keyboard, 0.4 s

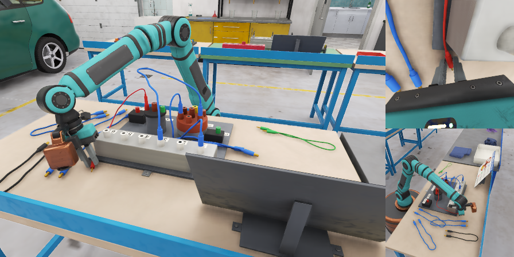R -335 476 602, 27 96 -7, 96 -26 14, 16. Base. Camera 485, 0 50 87, 100 0 0

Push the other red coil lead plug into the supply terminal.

> f1 x16
